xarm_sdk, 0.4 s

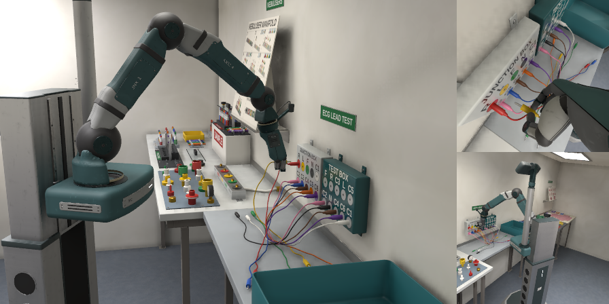R 491 380 204, -2 69 -72, 33 -68 -66, 1, tips 18 35 106, 19 56 108, 7 44 65. Base. Camera 652 -1091 575, -21 95 -22, 98 22 0
arm.set_servo_cartesian([491.3, 380.1, 204.5, -137.6, -12.2, 15.0])
arm.set_gripper_position(6)
arm.move_thumb(17.9, 34.6, 106.2)
arm.move_index(18.5, 56.3, 108.0)
arm.move_middle(6.8, 44.2, 65.5)
base.move(0.0, 0.0, 0.0)

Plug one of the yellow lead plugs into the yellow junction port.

arm.set_servo_cartesian([502.4, 379.3, 186.7, -137.7, -12.2, 13.5])
arm.set_gripper_position(0)
arm.move_thumb(18.8, 37.7, 105.1)
arm.move_index(19.6, 51.9, 105.9)
arm.move_middle(6.8, 45.5, 62.7)
